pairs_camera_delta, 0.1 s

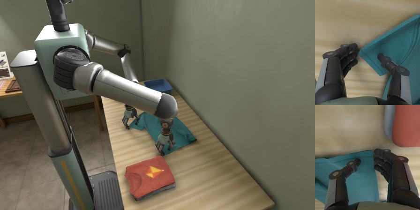R 50 281 1137, 0 82 57, -91 24 -34, 32, tips 0 -26 145, 23 25 146, 0 24 147, -23 24 147. L -189 144 1335, 0 82 57, 91 -25 35, 49, tips 0 34 145, 23 -32 146, 0 -33 146, -23 -32 146. Base. Camera 897, 0 -82 -57

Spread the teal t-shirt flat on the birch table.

R: position x=-1 y=+3 z=+1 rotation rx=-0.2 ry=-0.4 rz=+0.4 grip=-17 thumb thumb_x=+0 thumb_y=+12 thumb_z=-4 index index_x=+0 index_y=-6 index_z=-2 middle middle_x=+0 middle_y=-6 middle_z=-2 ring ring_x=+0 ring_y=-7 ring_z=-2 | L: position x=+0 y=+2 z=+2 rotation rx=+0.0 ry=-0.1 rz=+0.1 grip=-17 thumb thumb_x=+0 thumb_y=-13 thumb_z=-2 index index_x=+0 index_y=+7 index_z=-1 middle middle_x=+0 middle_y=+7 middle_z=-1 ring ring_x=+0 ring_y=+7 ring_z=-1 | base forward=+0 left=+0 turn_left=+0.0
